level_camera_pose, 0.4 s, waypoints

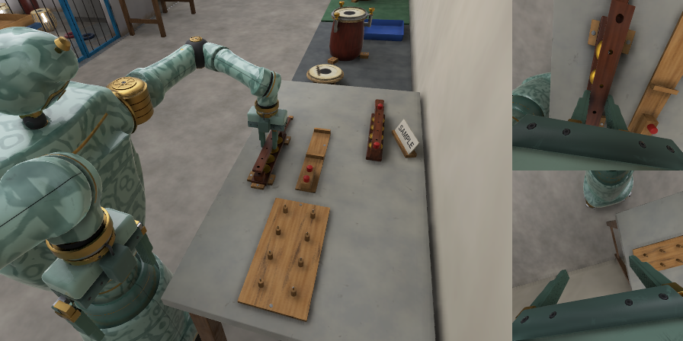R -224 440 235, 0 100 0, 38 0 93, 110. L -5 650 829, 0 100 1, 95 0 -31, 27. Base. Camera 713, -5 68 74, 100 7 0
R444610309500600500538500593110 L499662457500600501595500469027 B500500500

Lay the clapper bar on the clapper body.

L499664457500600501595500469017
